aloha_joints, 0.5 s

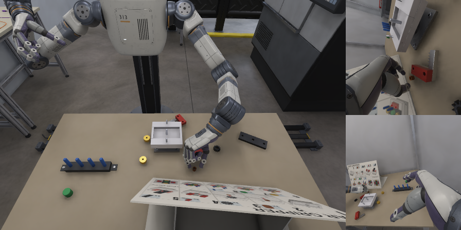R joints 28 55 20 139 -100 87 -101, 425 -239 318, 26 74 -62, 96 -27 8, 96, tips 15 -12 123, 24 105 124, 6 106 125, -10 40 67, -22 39 60. L joints 48 35 -31 74 78 -66 -89, 698 243 34, 58 1 -82, -1 100 0, 14, tips 15 -27 124, 15 -68 125, 6 -44 75, -10 -40 66, -21 -39 60. Torso joints 626. Camera 980 152 607, -67 2 -74, 2 100 1
[0.839, 0.613, -0.545, 1.290, 1.359, -1.154, -1.554, 0.14, 0.015, -0.027, 0.124, 0.015, -0.068, 0.125, 0.006, -0.044, 0.075, -0.010, -0.040, 0.066, -0.021, -0.039, 0.060, 0.492, 0.961, 0.340, 2.419, -1.747, 1.526, -1.769, 1.00, 0.015, -0.012, 0.123, 0.024, 0.105, 0.124, 0.006, 0.106, 0.125, -0.010, 0.040, 0.067, -0.022, 0.039, 0.060, 0.626]

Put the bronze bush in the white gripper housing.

[0.840, 0.590, -0.545, 1.201, 1.419, -1.182, -1.710, 0.02, 0.015, -0.036, 0.124, 0.015, -0.059, 0.125, 0.006, -0.044, 0.075, -0.010, -0.041, 0.066, -0.021, -0.039, 0.059, 0.493, 0.961, 0.338, 2.418, -1.748, 1.525, -1.769, 1.00, 0.015, -0.012, 0.123, 0.023, 0.106, 0.124, 0.006, 0.106, 0.125, -0.010, 0.040, 0.066, -0.021, 0.039, 0.059, 0.626]
